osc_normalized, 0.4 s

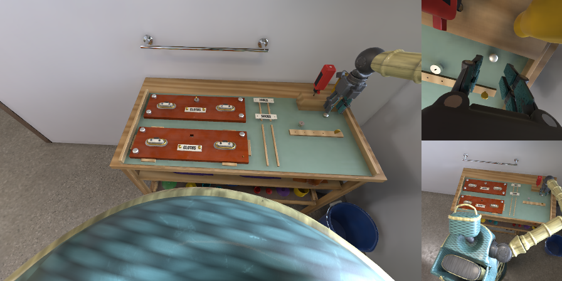R 841 -403 85, -1 1 -100, 17 -99 -1, 46. Base. Camera 120 15 697, 55 13 -82, 22 -97 0

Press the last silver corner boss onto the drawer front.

[-0.007, 0.000, -0.062, 0.000, 0.000, 0.000, 0.39, 0.000, 0.000, 0.000]
